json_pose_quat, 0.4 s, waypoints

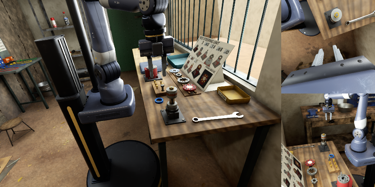R 282 -264 285, 0 0 -100, 100 -7 0, 34. Base. Camera 194 -766 491, 3 87 -48, 99 -10 -12
{"arm": {"position": [0.282, -0.264, 0.285], "rotation": [0.001, -0.731, -0.683, 0.000], "gripper": 0.034}, "base": [0.000, 0.000, 0.000]}

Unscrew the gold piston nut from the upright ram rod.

{"arm": {"position": [0.320, -0.221, 0.275], "rotation": [0.002, -0.872, -0.489, 0.000]}}
